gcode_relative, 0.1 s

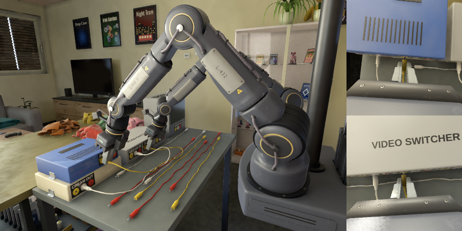R 604 -7 803, 40 0 -91, -1 -100 0, 11. L 606 258 852, 41 0 -91, 0 -100 0, 10. Base. Camera 66 745 1180, 46 -85 -24, -88 -47 -2

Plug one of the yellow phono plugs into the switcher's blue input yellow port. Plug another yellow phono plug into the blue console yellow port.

T1 G91 G1 X3.3 Y0.2 Z0.7 A0.0 B0.0 C0.0 S0.0
T2 G91 G1 X3.3 Y-0.3 Z0.2 A0.0 B0.0 C0.0 S0.0
